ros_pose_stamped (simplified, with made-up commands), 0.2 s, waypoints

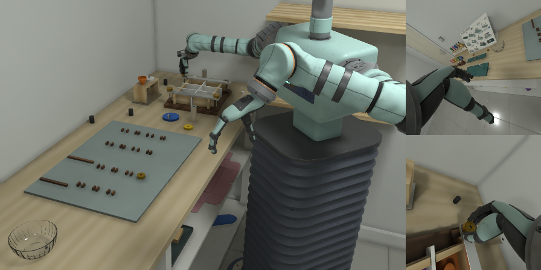R 132 -800 89, 4 3 -100, -5 -100 -3, 23, tips 12 21 105, 20 57 105, 6 57 106. L 484 315 361, 0 0 -100, -100 0 0, 81, tips 13 10 103, 18 -89 104, 3 -90 105. Base. Camera 898 1032 828, -38 -79 -48, -91 42 2
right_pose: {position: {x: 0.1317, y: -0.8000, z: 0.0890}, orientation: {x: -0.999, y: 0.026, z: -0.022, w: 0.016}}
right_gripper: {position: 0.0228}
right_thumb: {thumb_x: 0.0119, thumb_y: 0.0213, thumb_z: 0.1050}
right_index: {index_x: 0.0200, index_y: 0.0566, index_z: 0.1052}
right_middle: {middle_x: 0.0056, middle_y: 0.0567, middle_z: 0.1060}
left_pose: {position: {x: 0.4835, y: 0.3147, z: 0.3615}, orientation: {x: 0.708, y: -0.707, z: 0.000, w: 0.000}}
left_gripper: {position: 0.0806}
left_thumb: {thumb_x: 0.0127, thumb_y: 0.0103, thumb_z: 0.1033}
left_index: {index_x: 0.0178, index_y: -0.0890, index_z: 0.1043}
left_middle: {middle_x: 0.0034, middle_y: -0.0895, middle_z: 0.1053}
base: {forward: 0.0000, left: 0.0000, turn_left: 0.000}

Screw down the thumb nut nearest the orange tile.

right_pose: {position: {x: 0.1322, y: -0.8007, z: 0.0887}, orientation: {x: -0.981, y: 0.194, z: -0.017, w: 0.020}}
right_gripper: {position: 0.0046}
right_thumb: {thumb_x: 0.0154, thumb_y: 0.0464, thumb_z: 0.0949}
right_index: {index_x: 0.0185, index_y: 0.0462, index_z: 0.1016}
right_middle: {middle_x: 0.0046, middle_y: 0.0441, middle_z: 0.0999}
left_pose: {position: {x: 0.4838, y: 0.3147, z: 0.3613}, orientation: {x: 0.708, y: -0.707, z: 0.000, w: 0.001}}
base: {forward: 0.0001, left: 0.0001, turn_left: 0.000}
